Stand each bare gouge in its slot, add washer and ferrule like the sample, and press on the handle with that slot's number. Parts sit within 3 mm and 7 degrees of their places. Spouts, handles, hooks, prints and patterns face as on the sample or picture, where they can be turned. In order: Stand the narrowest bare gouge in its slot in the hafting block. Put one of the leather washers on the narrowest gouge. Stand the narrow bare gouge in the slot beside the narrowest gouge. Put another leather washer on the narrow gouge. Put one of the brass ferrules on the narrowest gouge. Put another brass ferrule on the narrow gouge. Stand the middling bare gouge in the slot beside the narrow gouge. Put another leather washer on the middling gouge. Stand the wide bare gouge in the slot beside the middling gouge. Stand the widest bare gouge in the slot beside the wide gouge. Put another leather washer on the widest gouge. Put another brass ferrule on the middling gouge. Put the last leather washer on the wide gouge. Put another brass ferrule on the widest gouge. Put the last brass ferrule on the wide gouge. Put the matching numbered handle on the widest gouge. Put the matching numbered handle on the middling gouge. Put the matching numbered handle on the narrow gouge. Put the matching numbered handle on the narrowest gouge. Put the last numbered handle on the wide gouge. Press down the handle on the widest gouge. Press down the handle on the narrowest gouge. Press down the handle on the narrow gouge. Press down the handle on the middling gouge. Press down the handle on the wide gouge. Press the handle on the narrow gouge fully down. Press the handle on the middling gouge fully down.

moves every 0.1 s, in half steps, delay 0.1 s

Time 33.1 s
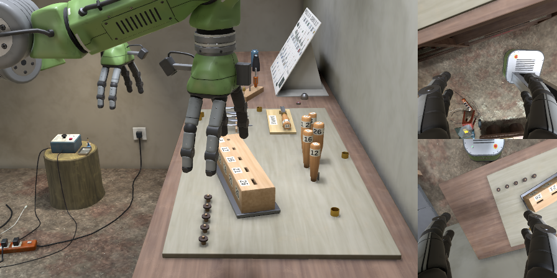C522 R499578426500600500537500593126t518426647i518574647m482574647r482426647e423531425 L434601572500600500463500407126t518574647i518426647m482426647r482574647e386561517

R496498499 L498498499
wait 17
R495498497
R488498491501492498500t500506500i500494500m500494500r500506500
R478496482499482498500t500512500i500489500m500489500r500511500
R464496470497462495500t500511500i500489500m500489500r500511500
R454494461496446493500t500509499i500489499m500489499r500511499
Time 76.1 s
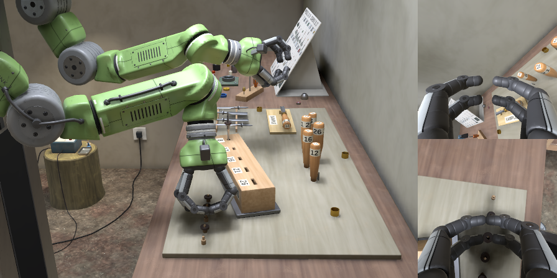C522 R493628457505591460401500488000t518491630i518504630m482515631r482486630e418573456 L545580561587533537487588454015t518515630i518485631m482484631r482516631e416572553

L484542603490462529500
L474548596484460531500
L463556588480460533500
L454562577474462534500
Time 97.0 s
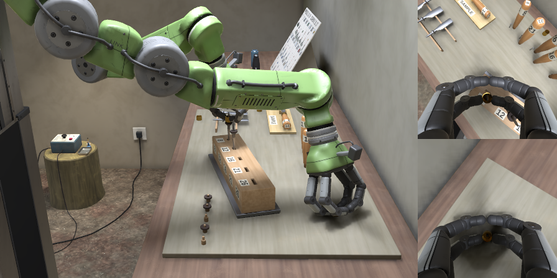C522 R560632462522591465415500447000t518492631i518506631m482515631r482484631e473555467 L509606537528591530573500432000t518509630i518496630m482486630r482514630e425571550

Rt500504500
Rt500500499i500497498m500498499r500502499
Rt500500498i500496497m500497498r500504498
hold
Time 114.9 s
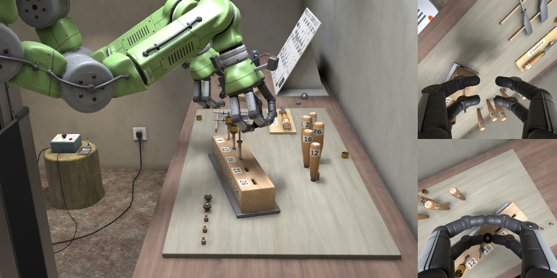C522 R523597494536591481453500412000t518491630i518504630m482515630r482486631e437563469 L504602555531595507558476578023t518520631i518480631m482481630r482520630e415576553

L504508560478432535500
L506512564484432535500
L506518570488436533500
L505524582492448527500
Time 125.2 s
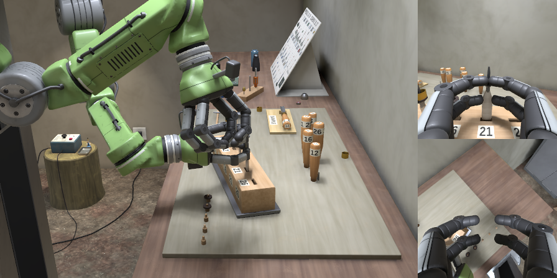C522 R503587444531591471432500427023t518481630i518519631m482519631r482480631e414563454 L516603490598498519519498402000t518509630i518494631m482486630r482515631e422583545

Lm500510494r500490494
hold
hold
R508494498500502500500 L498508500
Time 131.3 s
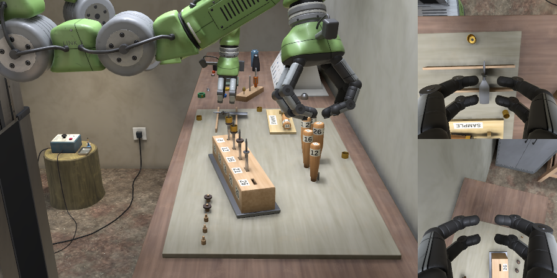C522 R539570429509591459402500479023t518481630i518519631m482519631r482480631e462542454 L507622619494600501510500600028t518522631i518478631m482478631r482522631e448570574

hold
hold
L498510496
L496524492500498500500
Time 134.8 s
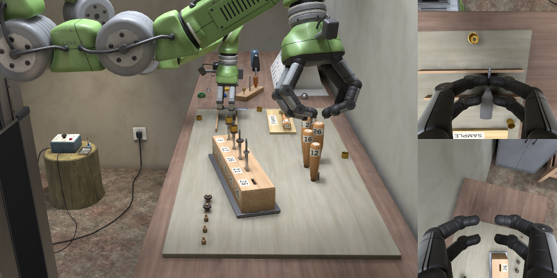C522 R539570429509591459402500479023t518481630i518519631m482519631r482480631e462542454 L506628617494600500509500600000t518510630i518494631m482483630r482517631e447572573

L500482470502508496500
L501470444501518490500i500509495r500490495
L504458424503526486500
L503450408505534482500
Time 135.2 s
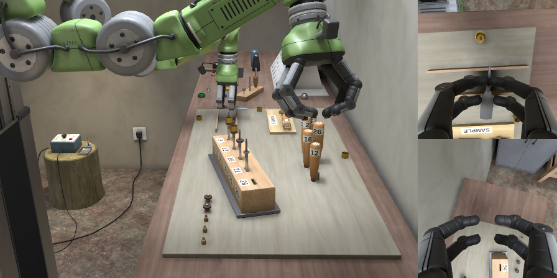C522 R539570429509591459402500479023t518481630i518519631m482519631r482480631e462542454 L507625612498600501515499599000t518510630i518494631m482483630r482518631e444574570

L504446402507542478500
L504448400509546475500
L504450402510550473500
L502454406514552473500
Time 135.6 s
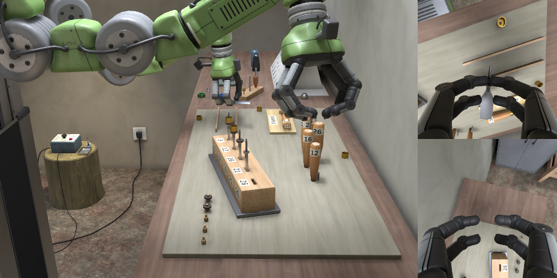C522 R539570429509591459402500479023t518481630i518519631m482519631r482480631e462542454 L509613590516599506544488589000t518510630i518494631m482483630r482518631e429577557

L503454408518554473500
L503456408522554473500
L503458408524554473500
L503458410528552472500
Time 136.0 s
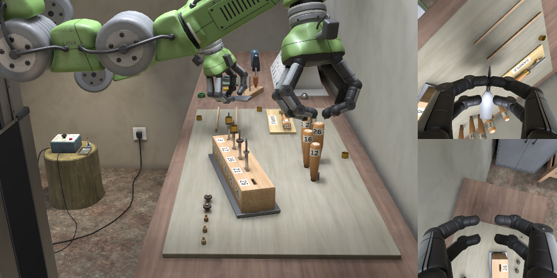C522 R539570429509591459402500479023t518481630i518519631m482519631r482480631e462542454 L510604571538592510570465563000t518510630i518494631m482483630r482518631e416578552

L503458412532552472500
L503462412537552474500
L503464412539550474500
L503464412541546474500
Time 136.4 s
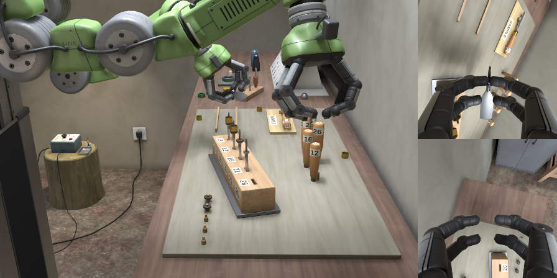C522 R539570429509591459402500479023t518481630i518519631m482519631r482480631e462542454 L512596552558580514577440523000t518510630i518494631m482483630r482517631e405578555

L503464412545544473500
L503466410549542475500
L503468410551540475500
L505468408553538475500
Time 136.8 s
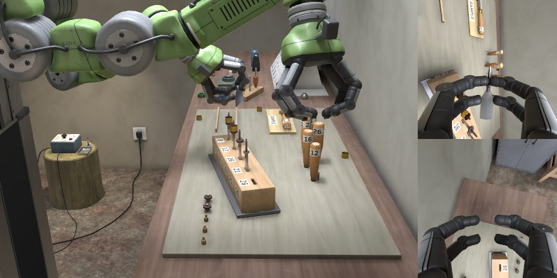C522 R539570429509591459402500479023t518481630i518519631m482519631r482480631e462542454 L513588534576563517565427477000t518510630i518494631m482483630r482517631e406578561

L505472408553534477500
L504472406555530477500
L504476404555526477500
L504480402555524479500
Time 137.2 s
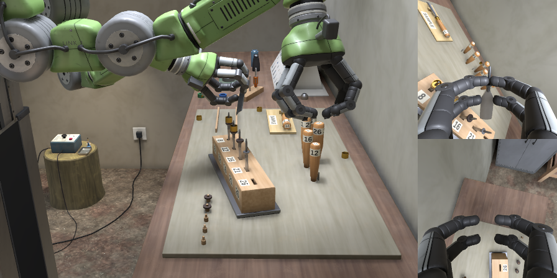C522 R539570429509591459402500479023t518481630i518519631m482519631r482480631e462542455 L515582515589542519543436437000t518510630i518494631m482483630r482517631e414579559

L504484400557520479500
L506492397555516481500
L506504395553512481500
L506526401549510483500
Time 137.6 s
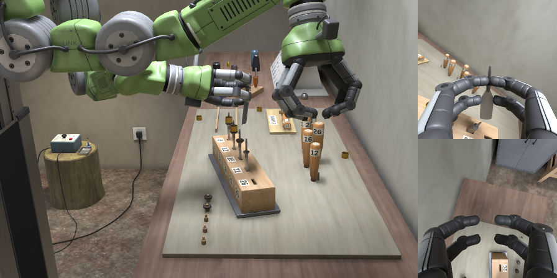C522 R539570429509591459402500479023t518481630i518519631m482519631r482480631e462542454 L517579493596520519526462411000t518510630i518494631m482483630r482518631e422580546

L505548412545508483500
L504568436537506486500
L502578460531504490500
L499568484522502493500
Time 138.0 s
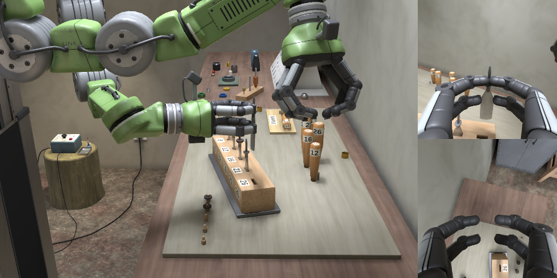C522 R539570429509591459402500479023t518481630i518519631m482519631r482480631e462542454 L518589477598503519519489403000t518510630i518494631m482483630r482518631e426580534

L498546498512500495500
L498522504506500500500
L498506504
hold
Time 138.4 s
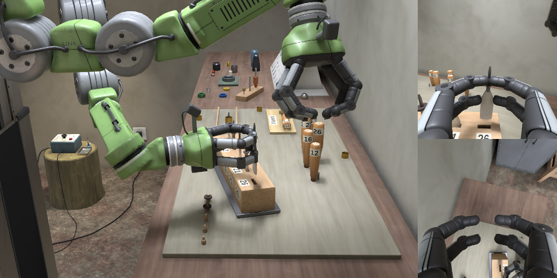C522 R539570429509591459402500479023t518481630i518519631m482519631r482480631e462542454 L518597475598499519519497402000t518510630i518494631m482483630r482518631e427580532

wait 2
Lt500496497i500508495m500509495r500489494
hold
L498498504
hold
L498498504
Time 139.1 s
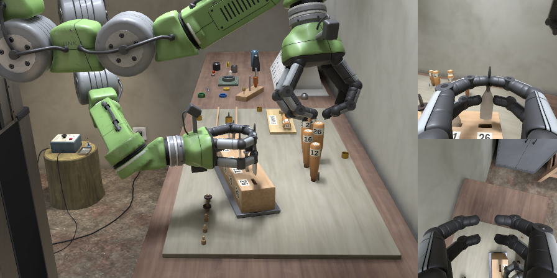C522 R539570429509591459402500479023t518481630i518519631m482519631r482480631e462542454 L518597476598499519519497402000t518510630i518495631m482483630r482518630e427580533

hold
hold
L498508502498500498500
L498518502496500498500
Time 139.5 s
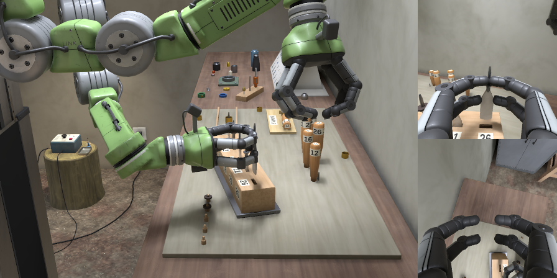C522 R539570429509591459402500479023t518481630i518519631m482519631r482480631e462542454 L518598476598499519519497402000t518510630i518495631m482483630r482518630e427580533

L498522502
L498518502
L498514502
L498514502
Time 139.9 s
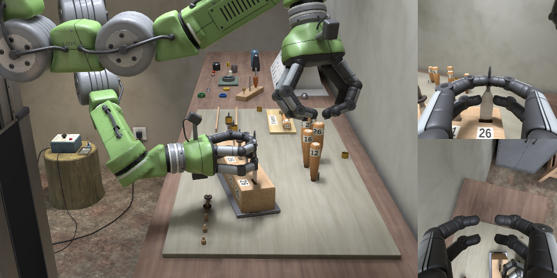C522 R539570429509591459402500479023t518481630i518519631m482519631r482480631e462542454 L518602476598499519519495402000t518510630i518495631m482483630r482518630e427580532

L498510500
L498508500
hold
L498500502
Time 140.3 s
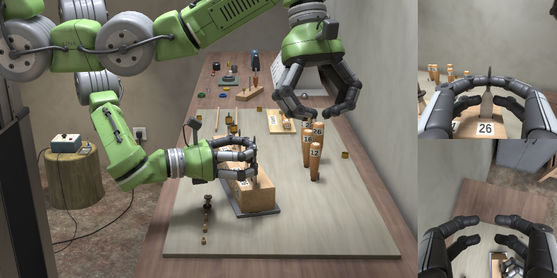C522 R539570429509591459402500479023t518481630i518519631m482519631r482480631e462542454 L518604476598499519519495402000t518510630i518495631m482483630r482518630e428580531

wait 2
L498506502
L498516502
L498524502
L498526502
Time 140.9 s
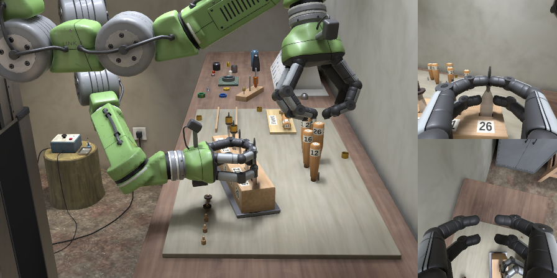C522 R539570429509591459402500479023t518481630i518519631m482519631r482480631e462542454 L518607476598499519519495402000t518510630i518495631m482483630r482518630e428580530

L498522502
L498520502
L498512502
Lt500497498i500506497m500507496r500491495
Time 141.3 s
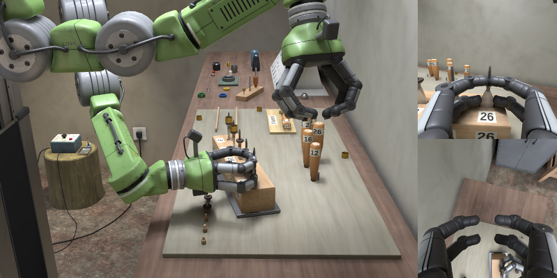C522 R539570429509591459402500479023t518481630i518519631m482519631r482480631e462542454 L518611476598499519519495402000t518510630i518495631m482483630r482518630e429580528

Lt500499500i500502499m500503499r500497499
L498498502t500501500i500499500m500499500r500501500
Lt500502500
L496496500t500503500i500497500m500497500r500503500
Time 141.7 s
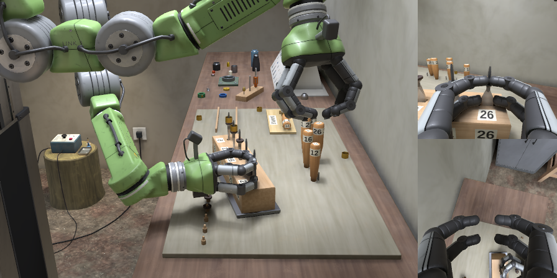C522 R539570429509591459402500479023t518481630i518519631m482519631r482480631e462542454 L518611476598499519519495402000t518510631i518494631m482483630r482518630e429580528

L488496499t500503500i500497500m500497500r500503500
L474496498t500509500i500487500m500492500r500508500
L458494498498498502500t500509500i500486500
L444492503494496506500i500488500m500496500r500504500
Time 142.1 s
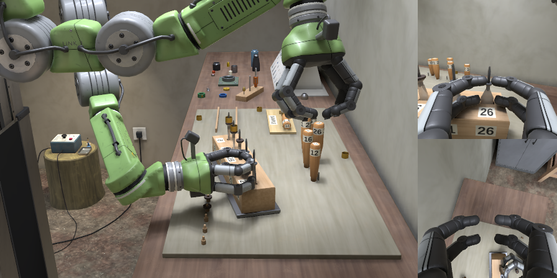C522 R539570429509591459402500479023t518481630i518519631m482519631r482480631e462542454 L515611475598499519519495402014t518517631i518487631m482478630r482523631e427580529

L435492524489490513500m500501500r500499500
L431494550483486517500t500499500i500499500m500505500r500494500
L438496572477482521500i500501500
L449500587475478523500
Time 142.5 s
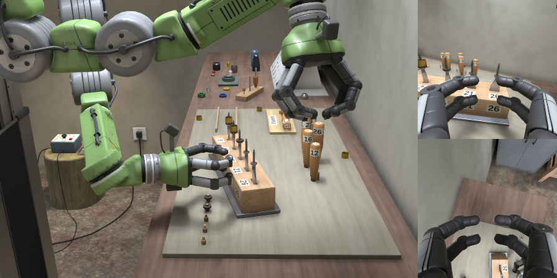C522 R539570429509591459402500479023t518481630i518519631m482519631r482480631e462542454 L502610482596511525526489404026t518521631i518479631m482478630r482522631e422582539

L463500592475474525500
L471502594474470528500
L477502591474468528500
R496500502 L481502589475466525500
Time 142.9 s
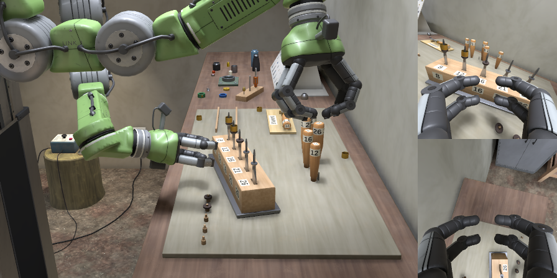C522 R539570429509591459402500479023t518481630i518519631m482519631r482480631e462542454 L495611498588531536543479412024t518520631i518480631m482480630r482520630e419582549

R490506507 L485502589475464525500
R481514515498498498500 L487502589475462525500
R466530530496496498500 L489502591477462525500
R452544543496492498500 L491502591479462525500
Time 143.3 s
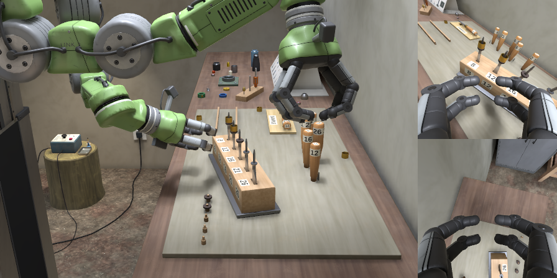C522 R537572431510590458402501478023t518481630i518519631m482519631r482480631e458546456 L491612519567556548569475432024t518520631i518480631m482480630r482520630e415580559

R441556552494490496500 L491504591479460525500
R437560554492488496500 L493504593481460525500
R435564556490486497500 L496504594483460523500
R435564556490484497500 L496506596487460523500
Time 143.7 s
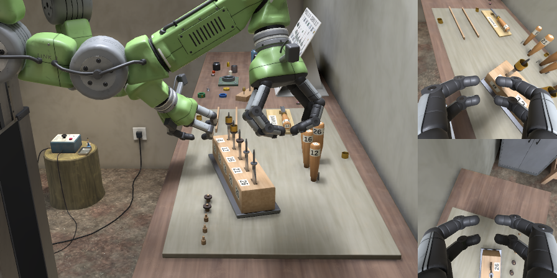C522 R525583441515588455404502471023t518481630i518519631m482519631r482480631e442557459 L489614538542574553588482456024t518520631i518480631m482480630r482520630e411578560

R437564556490484495500 L496506598489462521500
R437566554490484497500 L496508602491464521500
R439566554488484497500 L496508608493466518500
R439568554488484497500 L497508610495470516500
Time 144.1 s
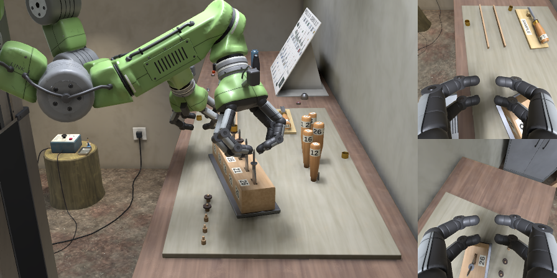C522 R514595451523584451408502461023t518481630i518519631m482519631r482480631e429564460 L488616555519582554597492479024t518520631i518480631m482480630r482520630e409577558

R439568554490486497500 L497508612497480510500
R439570552490488497500 L495508615498490504500
R445568545492490496500 L495510617502496502500
R454566537494490498500 L495510617
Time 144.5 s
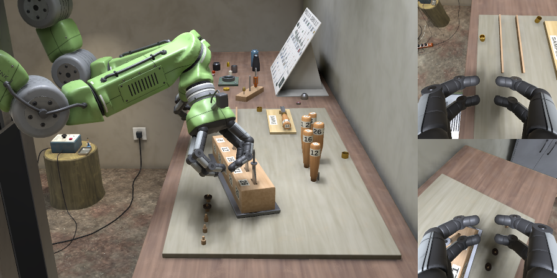C522 R502609462531579447413501451023t518481630i518519631m482519631r482480631e417570457 L487618578503585552600500494024t518520631i518480631m482480630r482520630e409578554

R471550524 L497508616
R485534513 L497508614502500498500
R494516504500500500500 L496508608
L496508598
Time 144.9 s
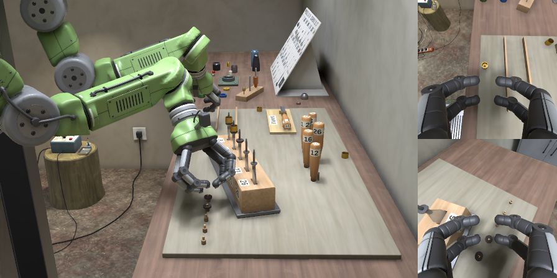C522 R496620468534577446415500448023t518481630i518519631m482519631r482480631e414573455 L486620601503585552600500494024t518520631i518480631m482480630r482520630e411579551

L498504574
L497502548
L497500522
hold
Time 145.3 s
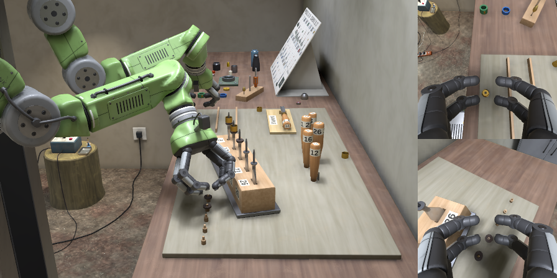C522 R496621468534577445415500448023t518481630i518519631m482519631r482480631e414573455 L486621618503585552600500494024t518520631i518480631m482480630r482520630e415580552

L498498500
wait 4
L500498498
hold
hold
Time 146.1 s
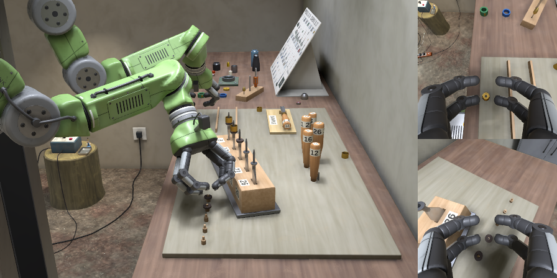C522 R496621468534577445415500448023t518481630i518519631m482519631r482480631e414573455 L486621618503585553600500494024t518520631i518480631m482480630r482520630e415580552

L498500498
hold
R498506500 L496506498
R498518500 L496516498
R496530500 L496528496
R496536498 L496536496
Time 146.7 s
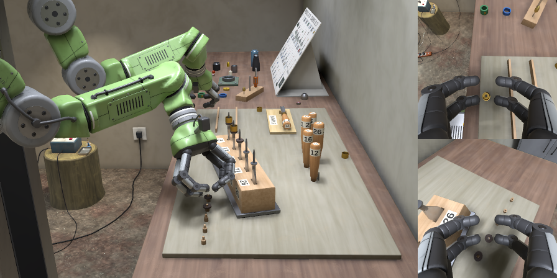C522 R496622468534577445415500448023t518481630i518519631m482519631r482480631e414574455 L486623618503585553600500494024t518520631i518480631m482480630r482520630e415580551

R496534498 L496536496
R496528500 L496528498
R498518500t500505500i500495500m500495500r500505500 L498518498t500497500i500505500m500505500r500495500
R498510498 L498508498
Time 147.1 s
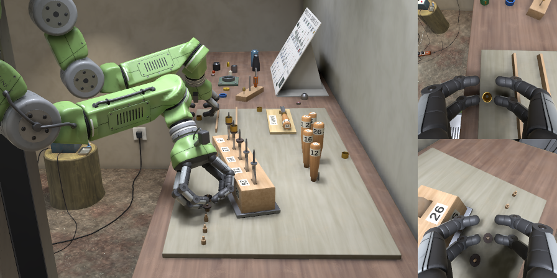C522 R495629468534577445415500448023t518481630i518519631m482519631r482480631e414575455 L485630617503585553600500494024t518520631i518480631m482480630r482520630e414581551

Ri500495500m500495500r500505500 Lt500497500i500505500r500495500
R498500500t500503500i500495500m500495500r500505500 L498500500t500497500i500505500m500505500r500495500
Ri500495500m500499500r500501500 L498500500t500497500i500505500m500505500r500495500
Rt500503500i500495500m500500499 Lt500496500i500505500m500499500r500500499
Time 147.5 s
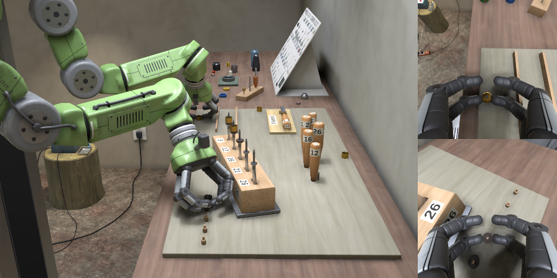C522 R495631468534577445415500448011t518486631i518513631m482515631r482485631e414576455 L485631617503585553600500494014t518516631i518486631m482485631r482514631e414581551

Rt500503500i500495500m500501499r500500499 Lt500496500i500505500m500499500r500501500
Rt500504500i500495500 Lt500496500i500505500
Rt500504500i500495500 Lt500496500i500505500
Rt500504500i500496500 Lt500496500i500505500
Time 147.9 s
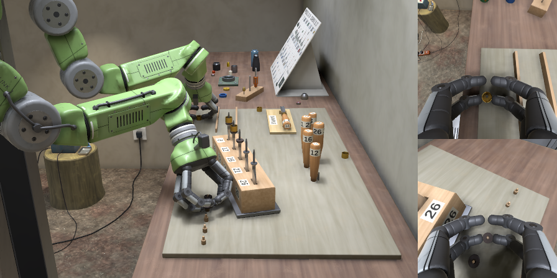C522 R495631468534577445415500448003t518489631i518508631m482516631r482484631e414576455 L485631617503585553600500494005t518512631i518491631m482484631r482515631e414581551

Rt500503500 Lt500496500
Rt500504500 Lt500496500
Rt500500499i500498498m500498499r500502499 Lt500496500
Rt500500498i500496497m500497498r500504498 Lt500500499i500504498m500503499r500497499
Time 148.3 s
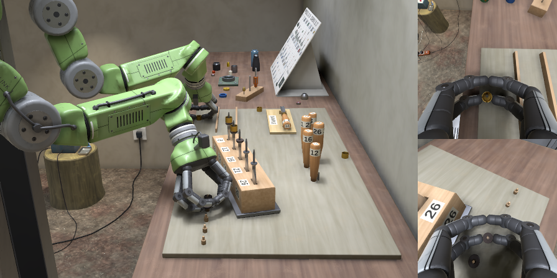C522 R495631468534577445415500448000t518493631i518506632m482516630r482485631e414576455 L485631617503585553600500494000t518507632i518494632m482484631r482515631e414581551

R498496498t500500498 L498494498t500500498i500505497m500504498r500496498
R498492498t500502499i500495498m500496499r500504499 L498486498t500499498i500506497m500505498r500495498
R498488500 L498480500
R498484500 L498480500
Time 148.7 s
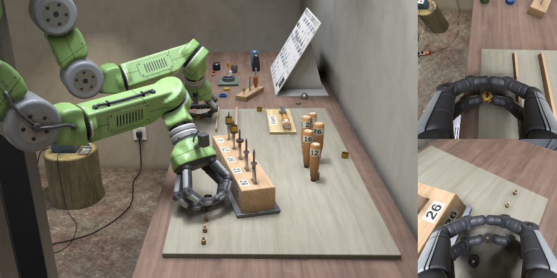C522 R495630468534577445415500448000t518492630i518505630m482515630r482486630e413575455 L485630617503585553600500494000t518508631i518496631m482486630r482514631e414581551

R498484500 L498484498
R498486498 L500490498
R498490498
hold
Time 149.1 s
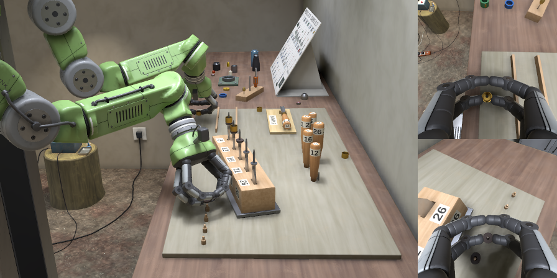C522 R495627468534577445415500447000t518492631i518504631m482515630r482486631e413575455 L485627617503585553600500494000t518508631i518496631m482486630r482514631e414580551

hold
Rt500502499i500497498
Rt500501499 Li500503497
R500494500 Lt500498498
R500482500 Li500503498
R500462500 Li500503498
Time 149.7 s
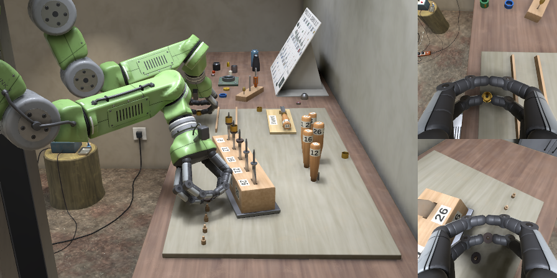C522 R495625469534577445415500448000t518492631i518504631m482515630r482486631e413574455 L485627617503585553600500494000t518508630i518496630m482486630r482514631e414580551

R500438502500502500500 Lt500499499
R504418508500504500500
R511408515500506500500
R522410529500508500500i500498498
